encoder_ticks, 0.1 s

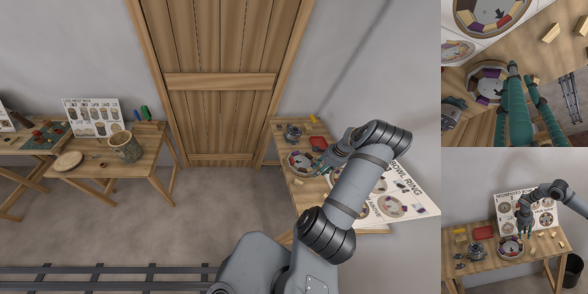R joints -10 14 53 84 -12 50 25, 655 -4 77, 2 1 -100, -69 -72 -2, 46. Torso joints 853. Base. Camera 2 212 821, 52 35 -78, 57 -82 0
1935,2213,2647,2999,1911,2613,2336,46,853,0,0,2048

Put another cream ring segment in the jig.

1918,2322,2595,3129,1967,2521,2358,46,853,0,0,2048
